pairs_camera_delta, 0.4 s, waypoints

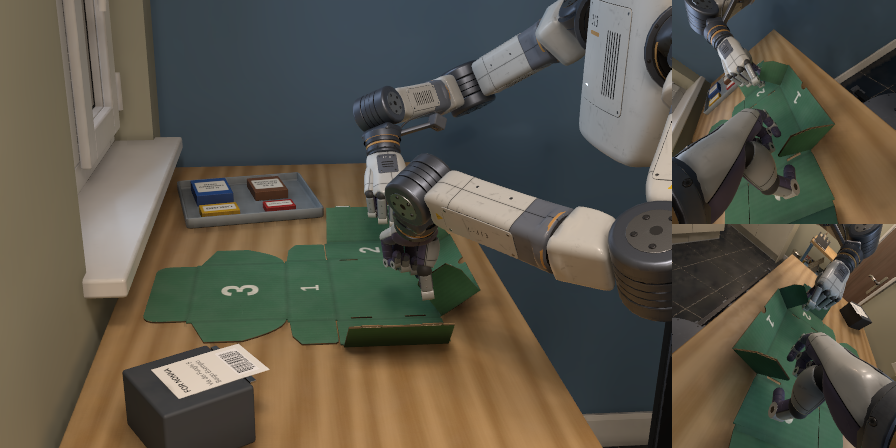R 110 15 1490, 7 94 32, 5 32 -95, 29, tips 17 16 108, 16 77 107, 6 43 71, -10 41 62, -22 40 56. L 127 96 1271, 7 92 38, 9 37 -92, 30, tips 16 -15 108, 16 -77 107, 6 -44 71, -10 -39 62, -22 -39 56. Base. Camera 579, 0 -94 -35

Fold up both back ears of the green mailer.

R: position x=-55 y=-30 z=-3 rotation rx=-2.6 ry=-3.9 rz=+5.9 grip=+1 thumb thumb_x=+0 thumb_y=-1 thumb_z=-1 index index_x=+0 index_y=+1 index_z=+0 middle middle_x=+0 middle_y=+0 middle_z=+3 ring ring_x=+0 ring_y=+0 ring_z=+4 little little_x=+1 little_y=+0 little_z=+2 | L: position x=-53 y=-21 z=-26 rotation rx=+1.7 ry=-0.6 rz=+6.9 grip=+1 thumb thumb_x=+0 thumb_y=-1 thumb_z=-1 index index_x=+0 index_y=-1 index_z=+0 middle middle_x=+0 middle_y=+0 middle_z=+2 ring ring_x=+0 ring_y=-1 ring_z=+3 little little_x=+1 little_y=+0 little_z=+2 | base forward=+0 left=+0 turn_left=+0.0
